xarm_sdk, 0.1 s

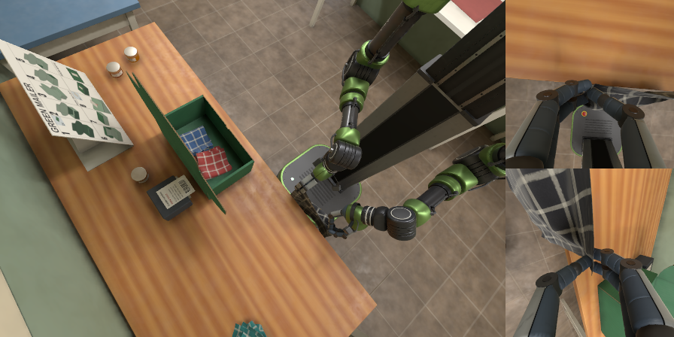R 409 -52 92, 64 -1 -76, 76 -1 64, 0, tips 0 -5 144, 12 6 146, -12 7 146. L 410 129 93, 41 0 -91, 0 -100 0, 0, tips 0 5 142, 12 -6 145, -12 -7 145. Base. Camera 765 -52 934, -28 -19 -94, -79 60 12
right.set_servo_cartesian([408.5, -52.1, 92.2, 139.9, -0.1, 89.5])
right.set_gripper_position(0)
right.move_thumb(0.0, -5.4, 143.6)
right.move_index(11.5, 5.8, 145.9)
right.move_middle(-11.5, 6.7, 145.7)
left.set_servo_cartesian([409.9, 128.7, 92.5, -179.8, -24.0, -0.2])
left.set_gripper_position(0)
left.move_thumb(0.0, 4.7, 142.2)
left.move_index(11.5, -5.9, 145.0)
left.move_middle(-11.5, -7.0, 145.0)
base.move(0.0, 0.0, 0.0)

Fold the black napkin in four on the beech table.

right.set_servo_cartesian([450.3, -52.3, 79.0, 146.6, 0.2, 89.5])
right.move_thumb(0.0, -0.8, 141.7)
right.move_index(11.5, 0.0, 143.7)
right.move_middle(-11.5, 3.2, 144.4)
left.set_servo_cartesian([451.5, 129.3, 78.7, -180.1, -20.2, 0.0])
left.move_thumb(0.0, -4.0, 138.1)
left.move_index(11.5, 1.5, 141.6)
left.move_middle(-11.5, 1.9, 141.0)
base.move(0.1, -0.1, 0.0)
